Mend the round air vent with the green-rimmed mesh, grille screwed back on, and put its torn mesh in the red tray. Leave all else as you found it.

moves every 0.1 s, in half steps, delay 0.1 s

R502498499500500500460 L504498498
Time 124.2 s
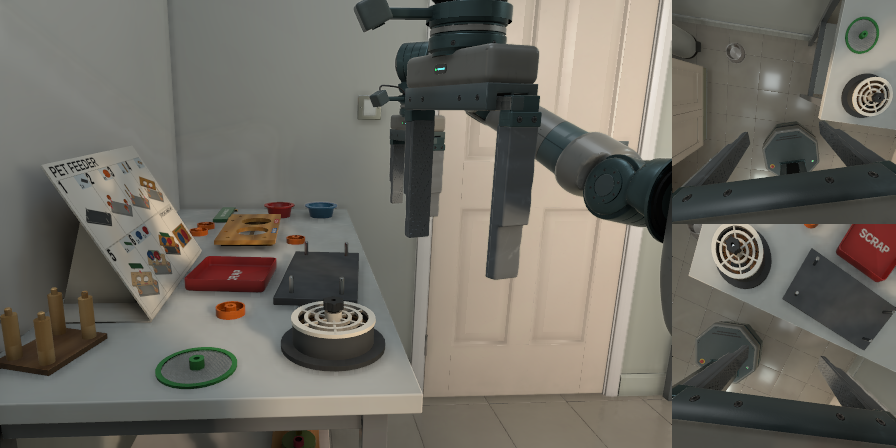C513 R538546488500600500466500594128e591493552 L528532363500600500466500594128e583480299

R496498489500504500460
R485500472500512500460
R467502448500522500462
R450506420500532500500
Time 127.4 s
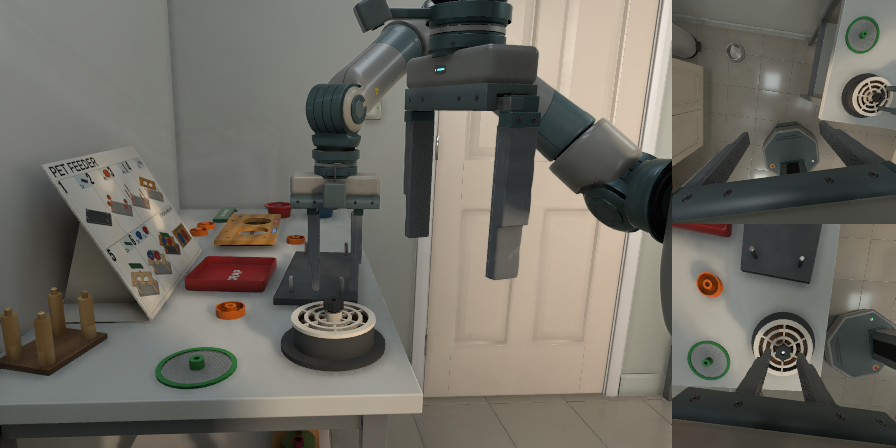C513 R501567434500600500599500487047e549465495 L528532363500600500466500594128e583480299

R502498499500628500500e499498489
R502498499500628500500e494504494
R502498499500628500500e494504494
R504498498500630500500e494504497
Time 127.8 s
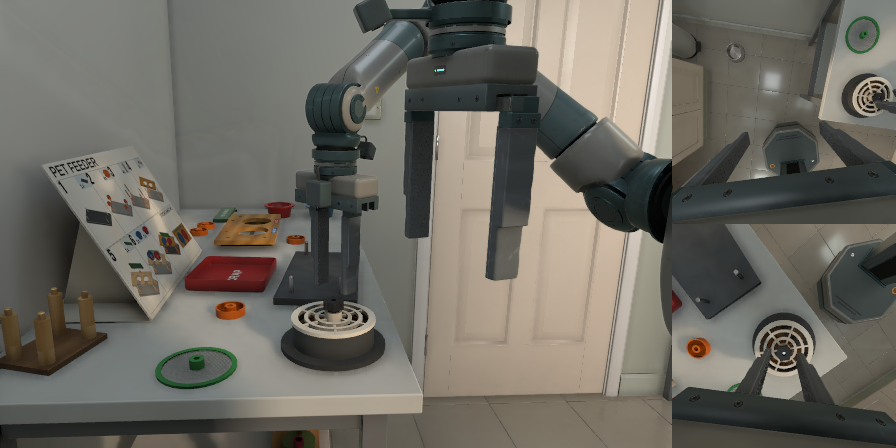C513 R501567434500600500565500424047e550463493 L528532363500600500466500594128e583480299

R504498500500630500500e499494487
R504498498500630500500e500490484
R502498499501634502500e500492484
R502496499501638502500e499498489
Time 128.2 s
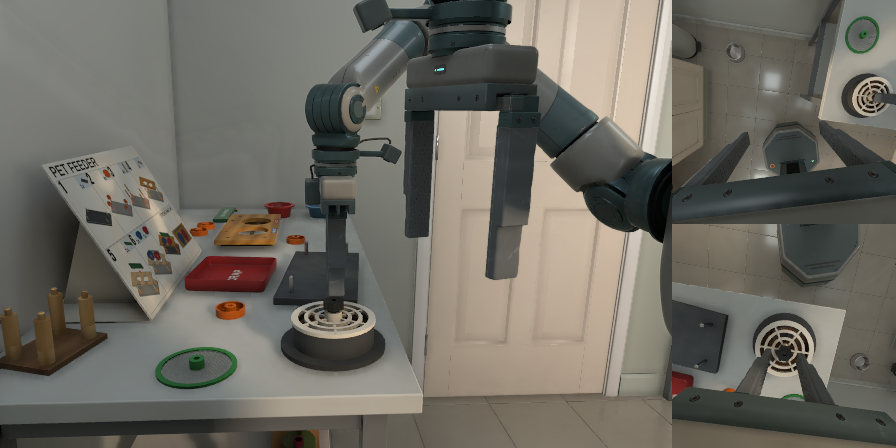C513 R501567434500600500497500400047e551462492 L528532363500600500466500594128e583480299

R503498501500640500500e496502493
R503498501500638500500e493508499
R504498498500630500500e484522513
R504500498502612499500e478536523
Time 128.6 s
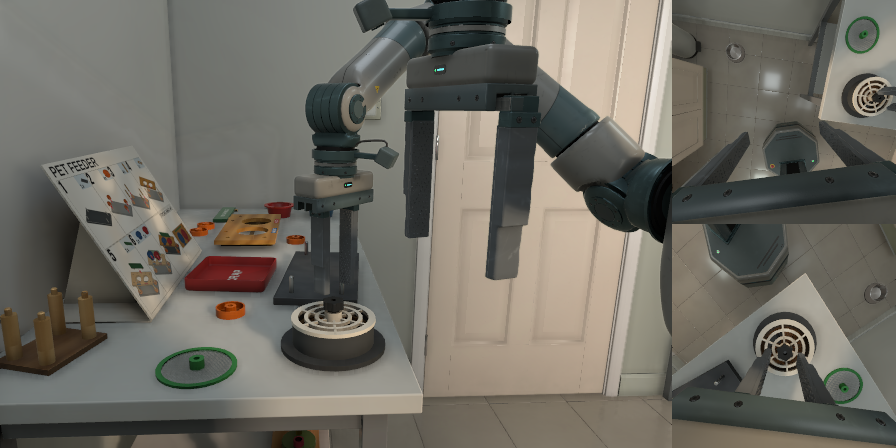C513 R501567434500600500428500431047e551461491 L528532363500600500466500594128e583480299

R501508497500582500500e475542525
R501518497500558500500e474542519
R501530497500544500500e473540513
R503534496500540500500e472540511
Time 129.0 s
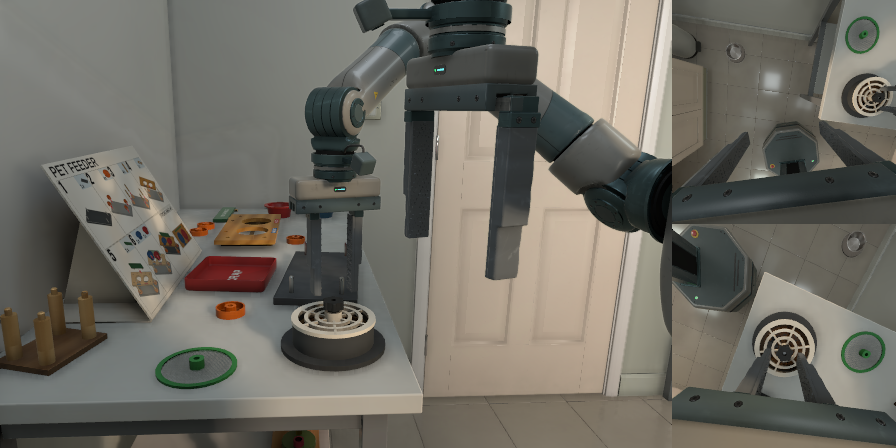C513 R501569434500600500404500472047e548466495 L528532363500600500466500594128e583480299

R504536498500538500500e473538508
R504530498500530500500e479528503
R502518499500520500500e487516498
Re493508495
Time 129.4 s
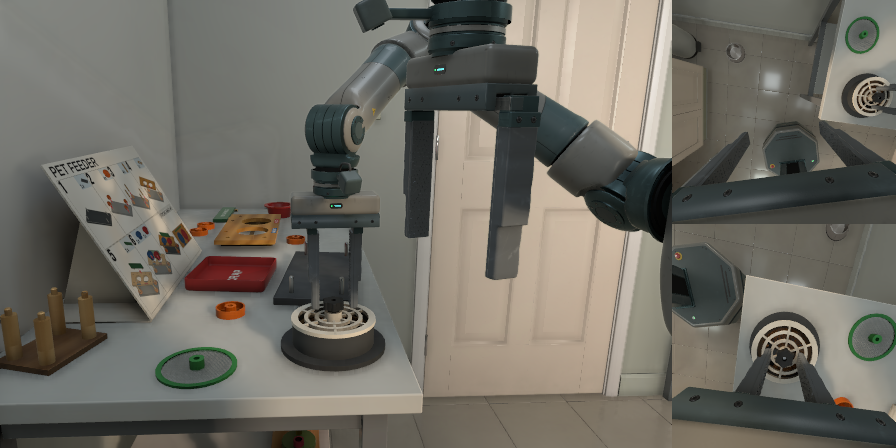C513 R501575433501600500400501492047e545472497 L528532363500600500466500594128e583480299

R502500499
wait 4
R504496498
R505496497
hold
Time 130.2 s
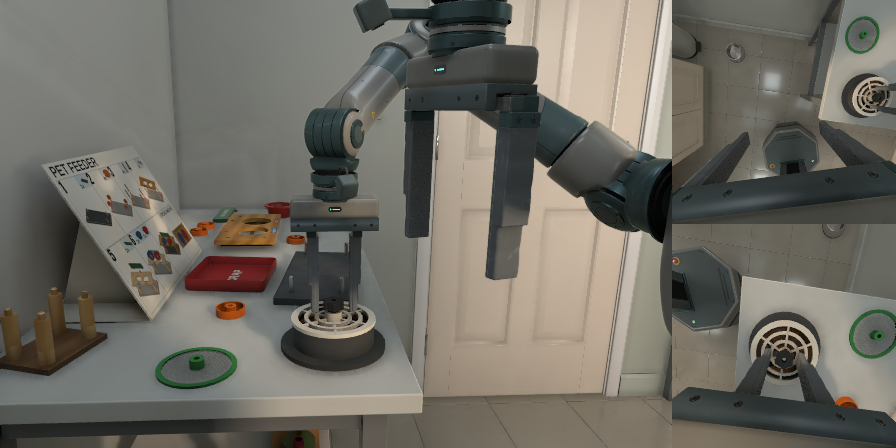C513 R501576433501600500400501494047e544472497 L528532363500600500466500594128e583480299

R504496498
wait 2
R500498500
R498500501
hold
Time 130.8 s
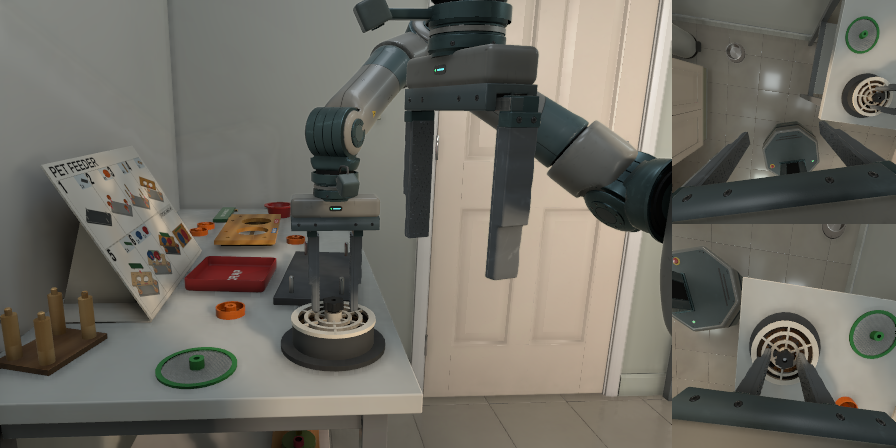C513 R501575433501600500400501494047e545472497 L528532363500600500466500594128e583480299

hold
hold
hold
R504498500501500502460
R504498500501500502460
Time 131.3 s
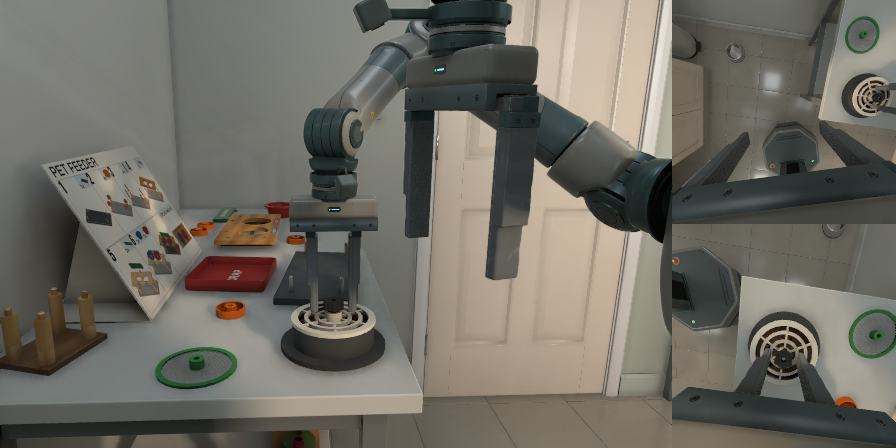C513 R500576433501600500400501494047e544472497 L528532363500600500466500594128e583480299

R502498499501500502462
hold
R502500499
R502504499
R502504499500492500500
R502506499500480500500
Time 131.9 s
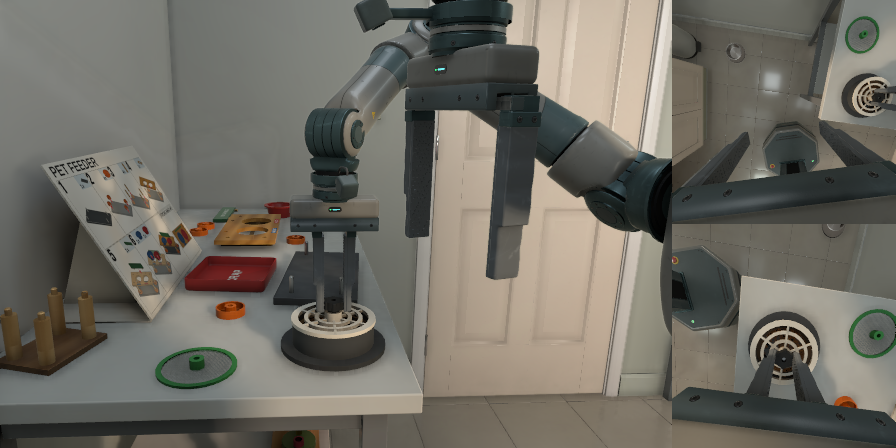C513 R500576434500600500400500494030e544472497 L528532363500600500466500594128e583480299

R502506499500460500500
R502506499500440500500e486528512
R502506499500414500500
R502504499500392500500
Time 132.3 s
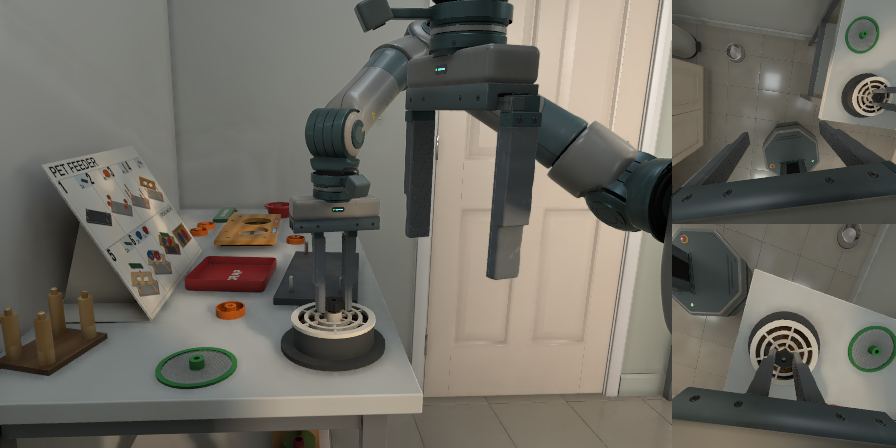C513 R500576434500600500404500472030e544474498 L528532363500600500466500594128e583480299

R502504499500376500500e484542520
R502504499500368500500
R502504499500364500500
R502504499500362500500e484540516
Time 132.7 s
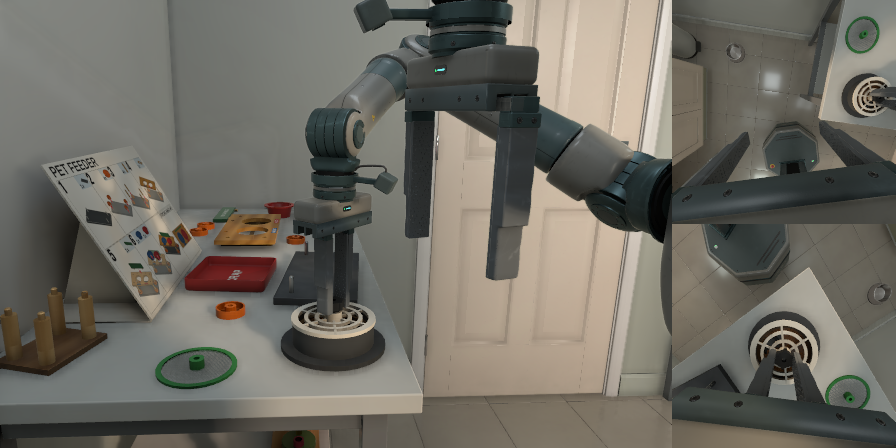C513 R500576434500600500443500418030e542479502 L528532363500600500466500594128e583480299

R502504499500362500500
R502502499500362500500
R502502499500362500500e488534511
R502502499500362500500
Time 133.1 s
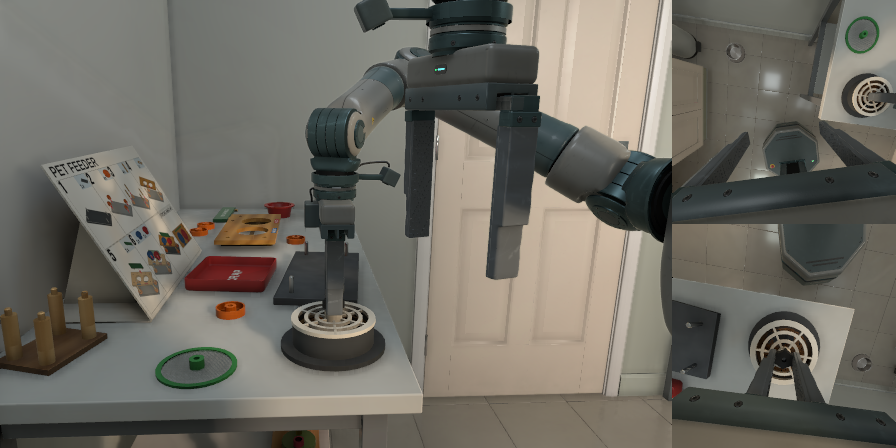C513 R500576433500600500517500401030e540484505 L528532363500600500466500594128e583480299

R502500499500362500500e487536509
R502500499500362500500
R502500499500362500500e488532507
R502498499500362500500e495510498
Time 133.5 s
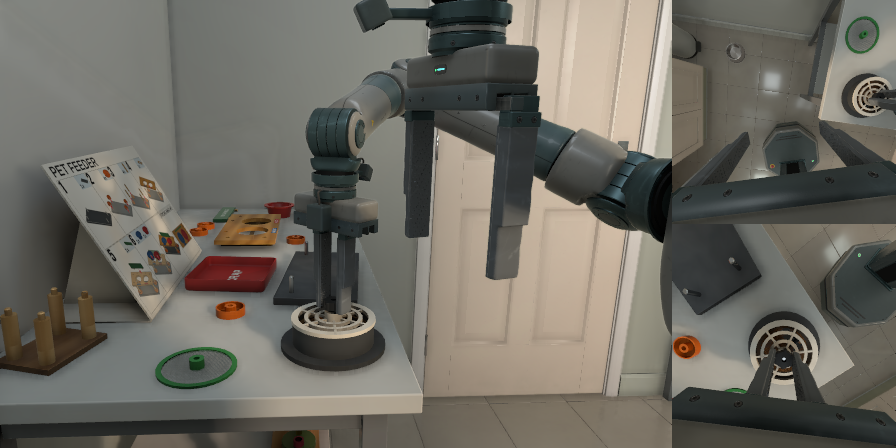C513 R500576433500600500581500441030e539489507 L528532363500600500466500594128e583480299

R502498499500362500500
R502498499500362500500
R502498499500362500500
R502496499500364500500e497500495
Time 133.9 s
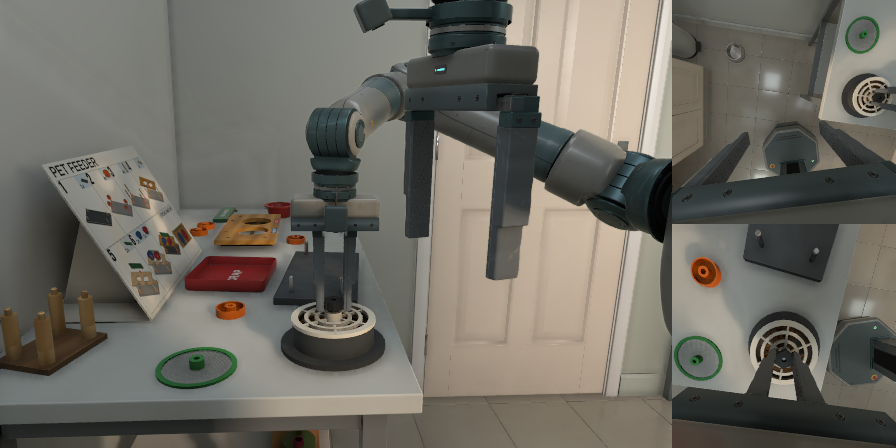C513 R501576433500600500599500515030e539491508 L528532363500600500466500594128e583480299

R502496499500364500500
R502496499500364500500
R502496499500364500500e497498495
R502496499500364500500
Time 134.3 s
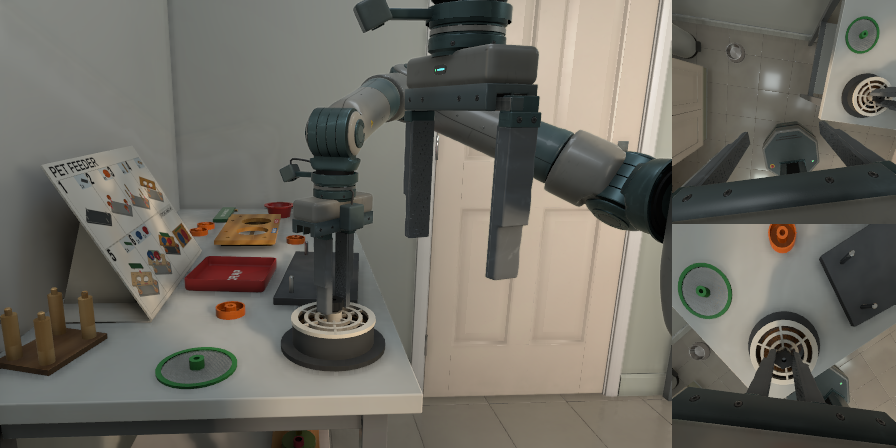C513 R501576433500600500560500580030e539491508 L528532363500600500466500594128e583480299

R502496499500368500500
R502496499500376500500e500492491
R502496499500402500500
R502496499500440500500
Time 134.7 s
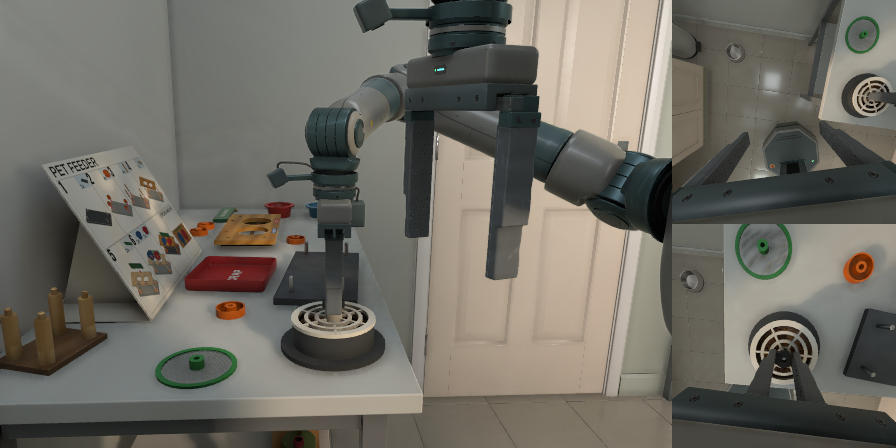C513 R501576433500600500491500600030e539491508 L528532363500600500466500594128e583480299

hold
hold
hold
hold
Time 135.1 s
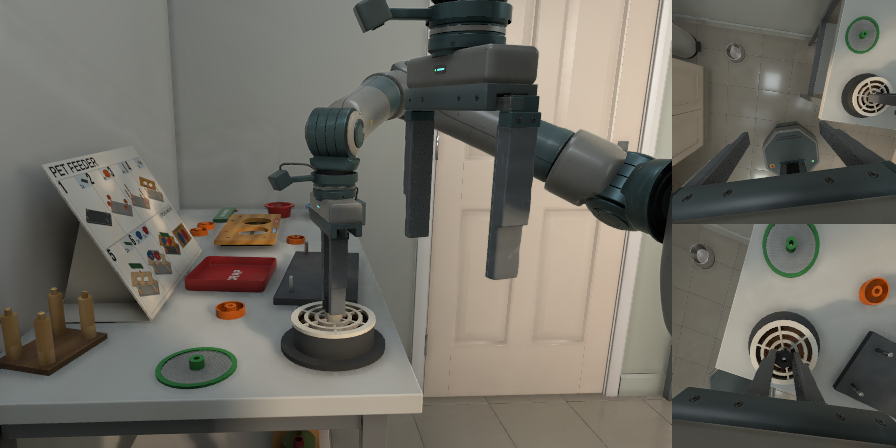C513 R501576433500600500473500596030e539490507 L528532363500600500466500594128e583480299

R502496499500508500513
R502496499500520500500
R502496499500544500500
R504498498500570500500
R504498500500602500500
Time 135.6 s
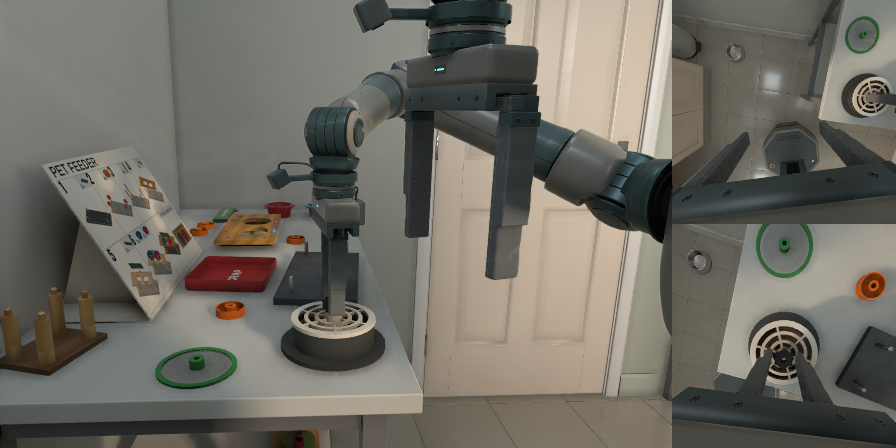C513 R500575434500600500483500599043e539489507 L528532363500600500466500594128e583480299

R504498500500624500500e503478485
R504498498500638500500
R502498499500644500500
R502498499500646500500e505470479
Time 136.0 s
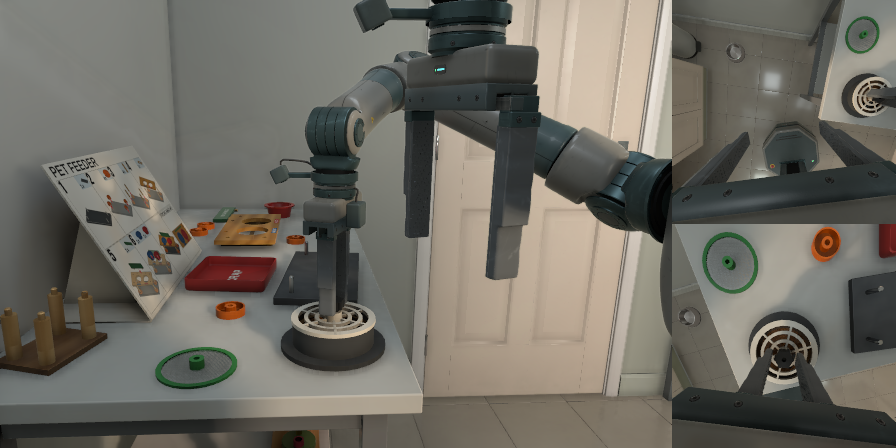C513 R501575434500600500544500590043e541485506 L528532363500600500466500594128e583480299

R503498501501646502500
R503498501501646502500
R504498500500646500500
R504496498500648500500e509464470
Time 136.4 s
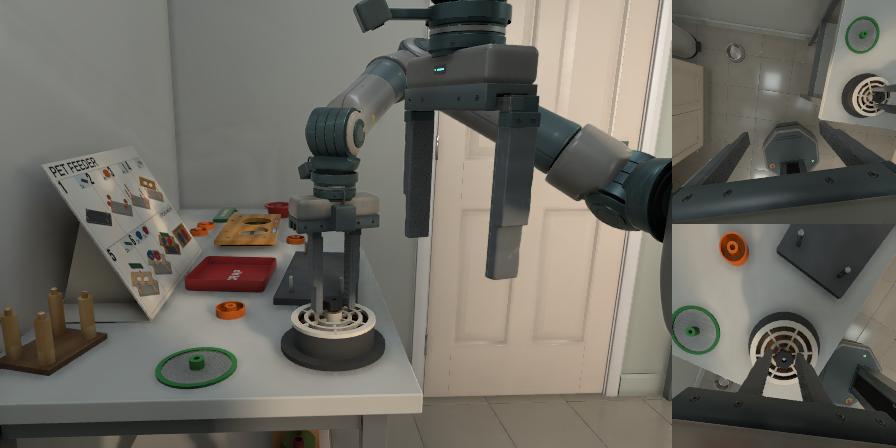C513 R500576434500600500596500528043e542479503 L528532363500600500466500594128e583480299

R504496498500648500500
R502496499500646500500
R503498501500646500500
R503498501500646500500
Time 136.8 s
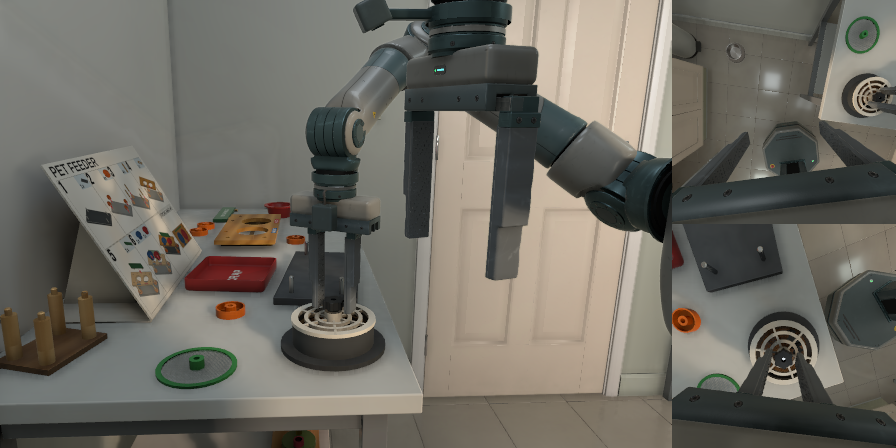C513 R501575433500600500585500448043e544473498 L528532363500600500466500594128e583480299

R503498501501646502500e514456451
R502496499501646502500e510468460
R504496498501646502500e503484473
R504496498500646500500e499496487
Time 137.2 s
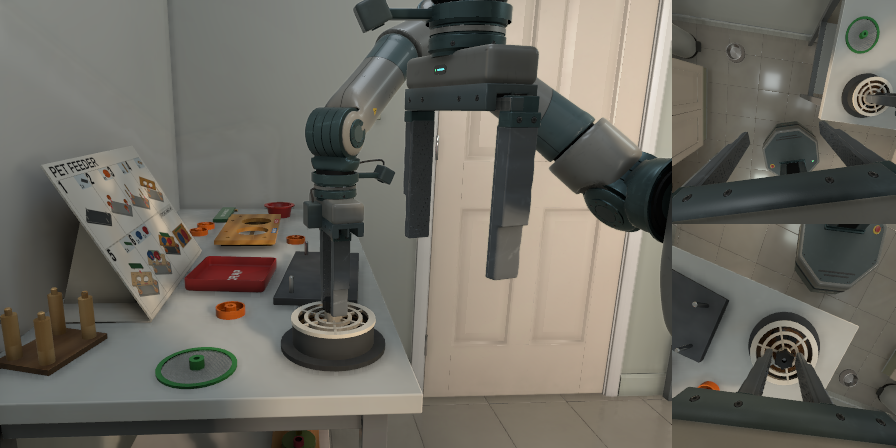C513 R501575434500600500520500402043e547465491 L528532363500600500466500594128e583480299

R504498500500646500500e496502493
R503498501500646500500e494504494
R502498499500646500500e493504495
R502498499500646500500e493504495
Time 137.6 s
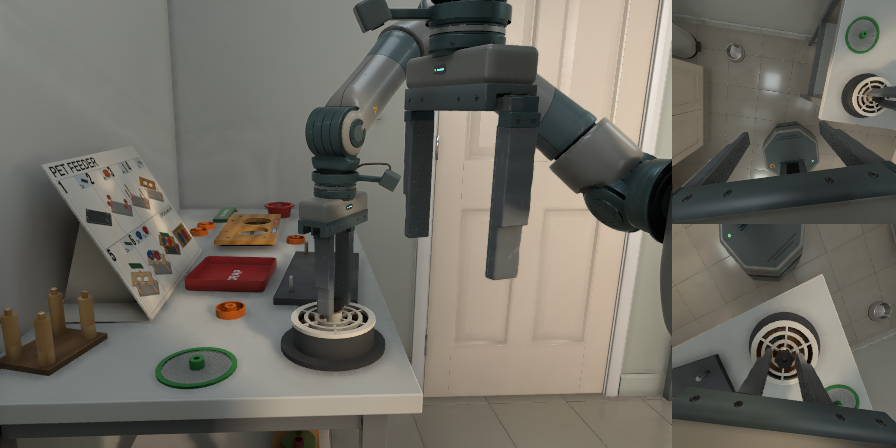C513 R501575434500600500441500419043e548464490 L528532363500600500466500594128e583480299

R504498498500646500500e494506497
R504498498500638500500e490518510
R504498498500622500500e485530522
R503498501500584500500e485530522
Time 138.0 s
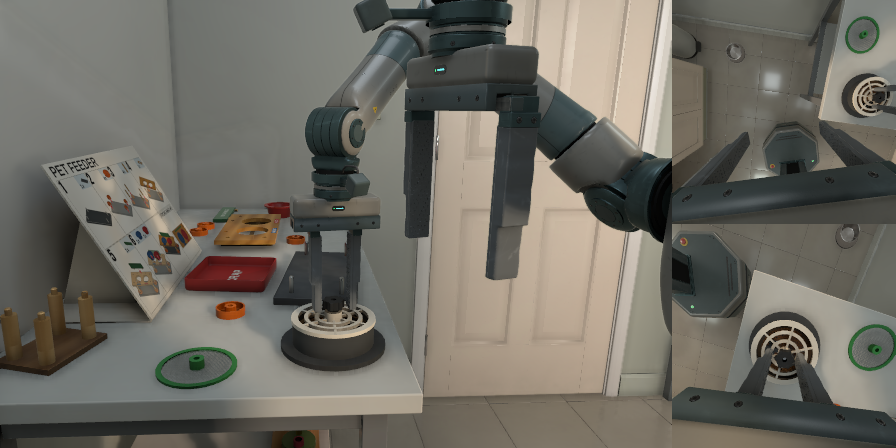C513 R501575434500600500401500488043e548464490 L528532363500600500466500594128e583480299

R503498501500546500500
hold
hold
hold
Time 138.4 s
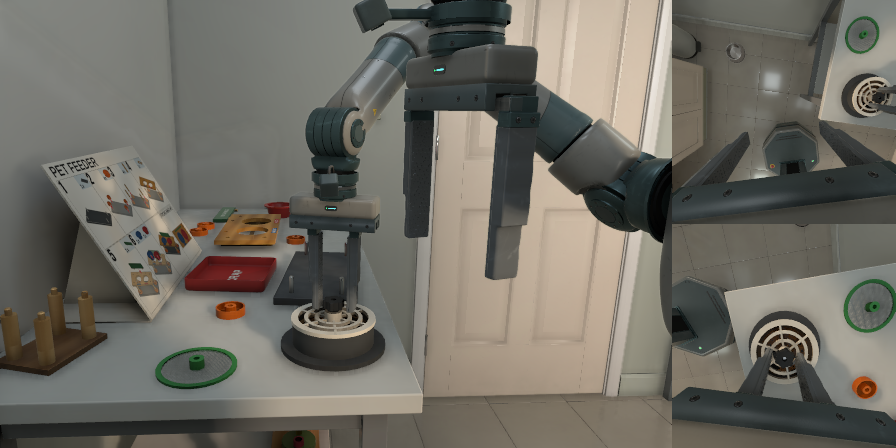C513 R501575434500600500403500525043e547467494 L528532363500600500466500594128e583480299

R502498499
R502498499500500500460
R502498499500500500460
R504498500500500500470
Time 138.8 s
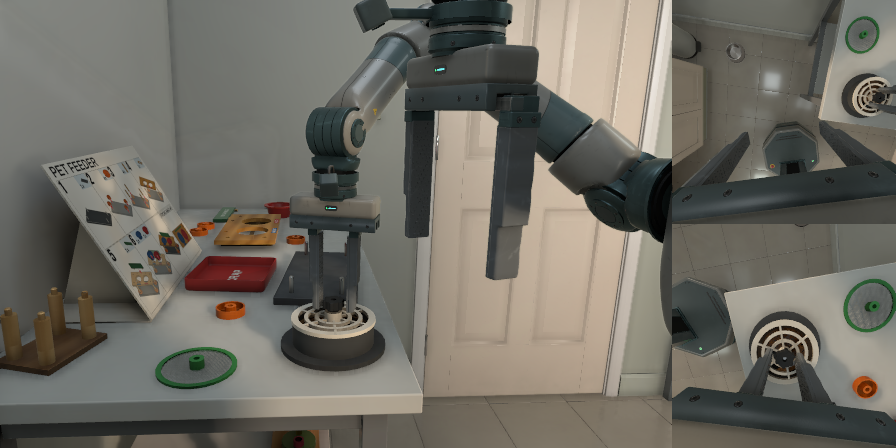C513 R501575434500600500403500525031e547467494 L528532363500600500466500594128e583480299

hold
R504498498502482499500e487526514
R504498498502454499500e480542527
R504498498500418500500
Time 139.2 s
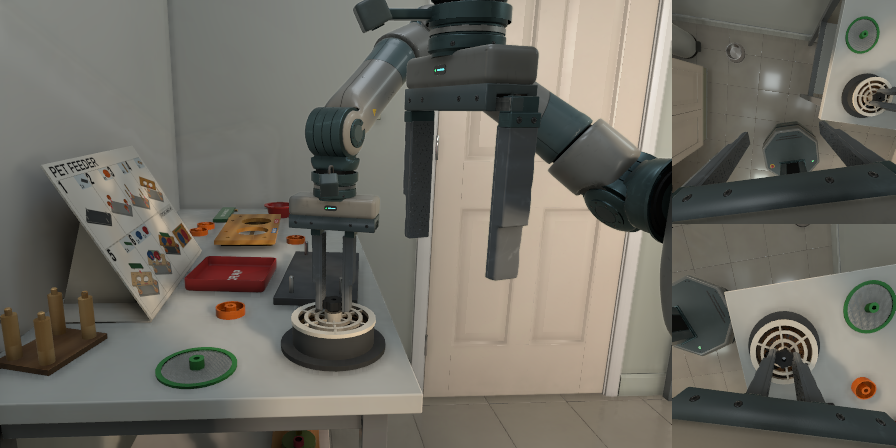C513 R501575434500600500402500521030e546468494 L528532363500600500466500594128e583480299

R504498498500388500500e478548530
R504498500500370500500
R504498500500362500500e481546524
R504498500500360500500
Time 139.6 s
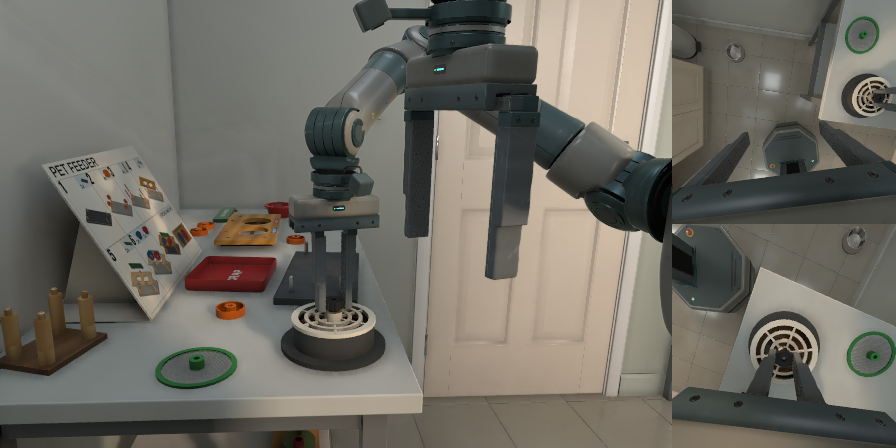C513 R500575434500600500408500461030e544475500 L528532363500600500466500594128e583480299

R506498499500358500500e483544519
R506496499500358500500
R506496499500360500500
R506496499500362500500
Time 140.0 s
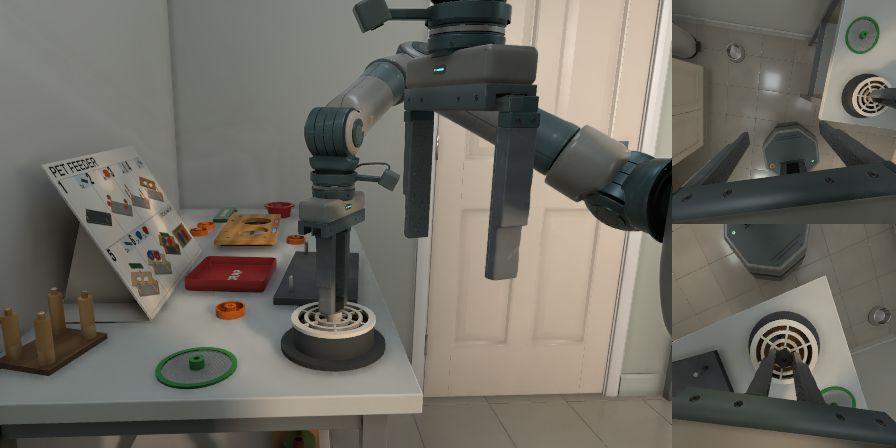C513 R500575434500600500463500407030e541482504 L528532363500600500466500594128e583480299

R506496499500362500500
R506496499500360500500
R506496499500358500500e490530510
R505496502500358500500
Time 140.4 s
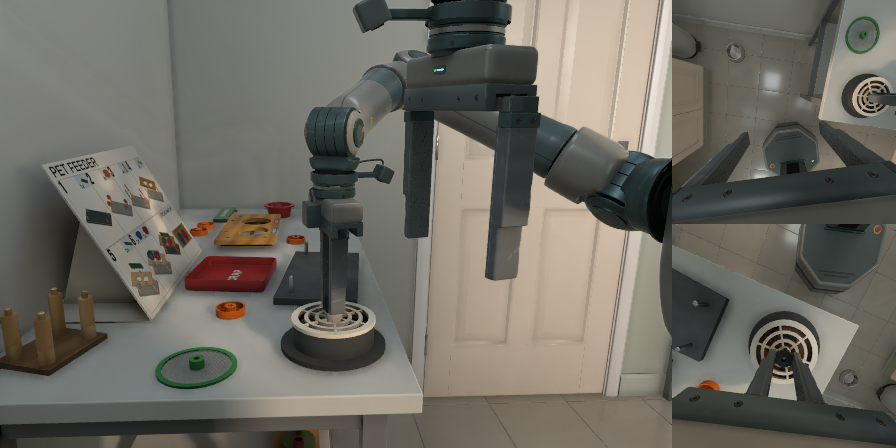C513 R500575433500600500539500408030e540485505 L528532363500600500466500594128e583480299

R505496502500358500500
R505496502500358500500e490534510
R505496502500356500500
R505496502500356500500
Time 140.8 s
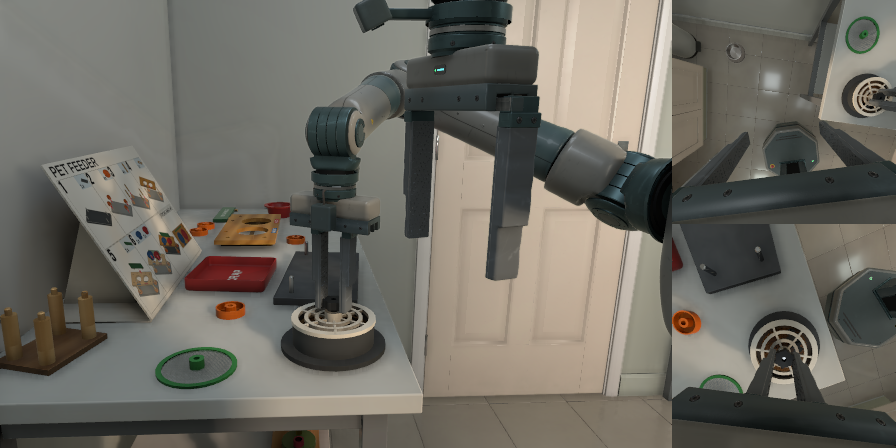C513 R500575433500600500593500464030e539490507 L528532363500600500466500594128e583480299

R505496502500358500500e492526507
R505496502500360500500
R504496503500360500500
R503496501500362500500
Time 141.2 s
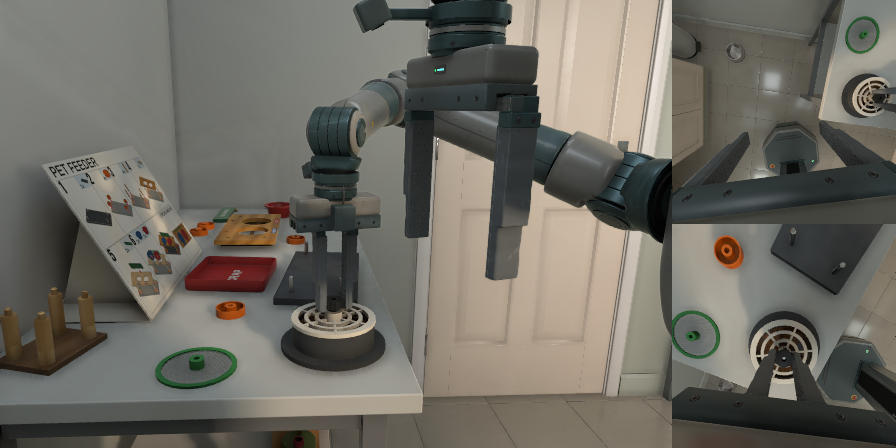C513 R501575433500600500591500542030e538494509 L528532363500600500466500594128e583480299

R503496501500364500500e500496496
R503496501500364500500
R503494501500362500500
R503494501500360500500
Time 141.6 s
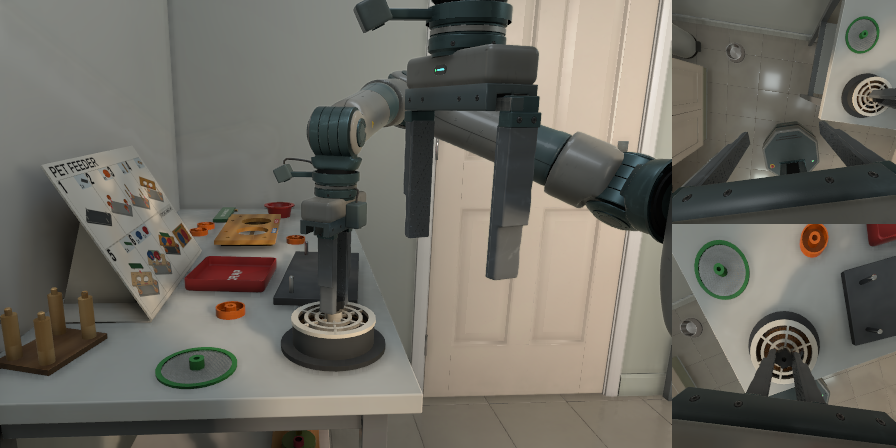C513 R501575433500600500536500593030e538494509 L528532363500600500466500594128e583480299

R503494501500362500500e497498495
R503492501500364500500e500488491
R503492501500372500500e502478487
R503492501500386500500
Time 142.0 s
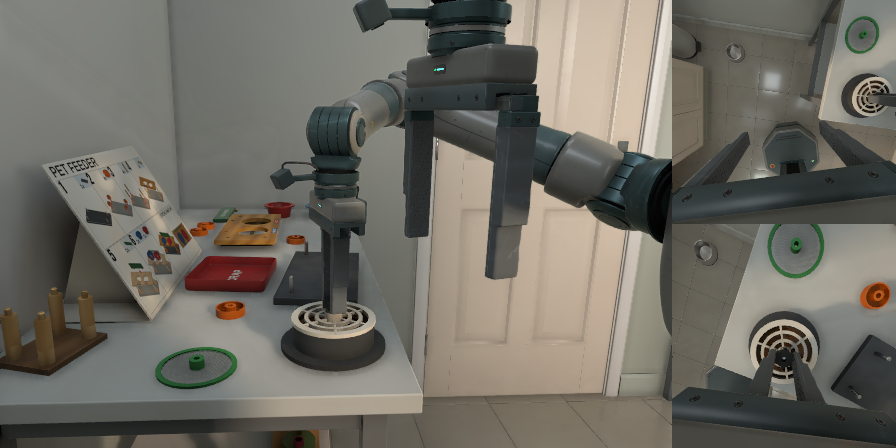C513 R501575434500600499460500592030e538494509 L528532363500600500466500594128e583480299

R503492501500424500500
R504492498500460500500
hold
R504492498
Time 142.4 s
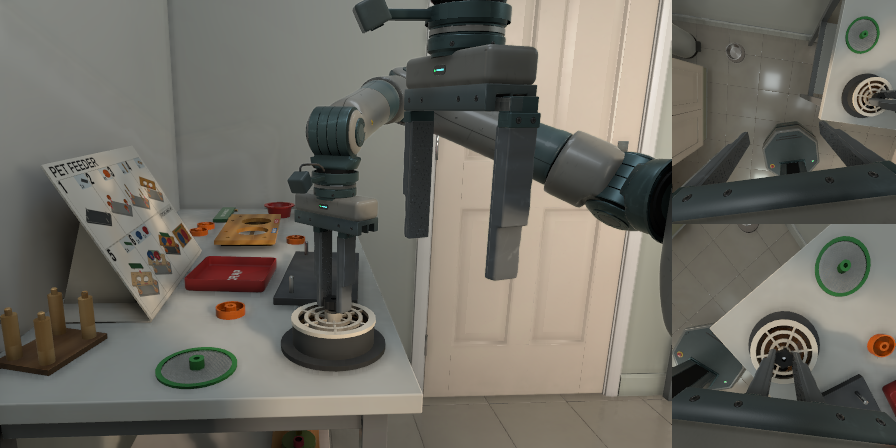C513 R501575434500600499426500568030e539493509 L528532363500600500466500594128e583480299

hold
R504492498500500500512
R504492498500504500500
R503494501502514499500
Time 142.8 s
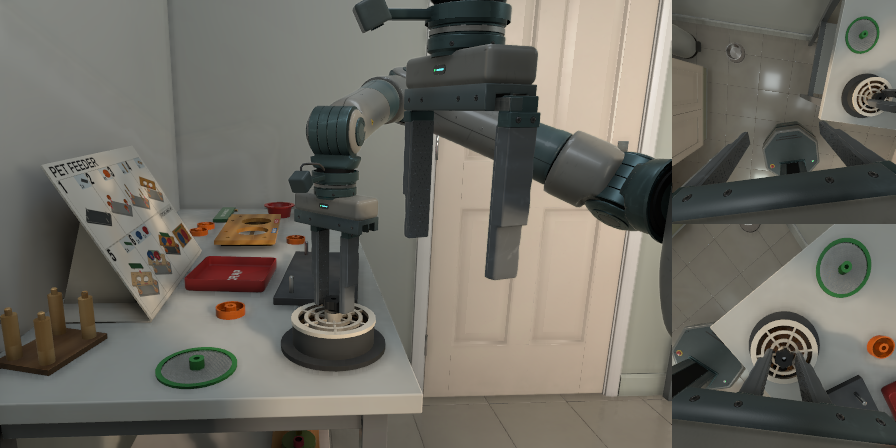C513 R501575434500600499426500567042e539493509 L528532363500600500466500594128e583480299

R503498501502534499500
R502500499500560500500
R502498499500590500500
R502498499500616500500e501484490
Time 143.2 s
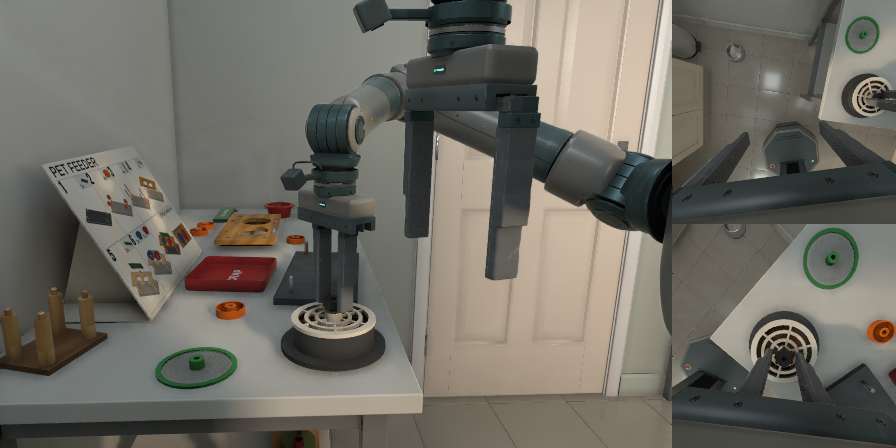C513 R501574434500600500442500581042e539491508 L528532363500600500466500594128e583480299

R502498499500634500500
R502498499500642500500
R502498499500646500500e505474484
R504498498500646500500
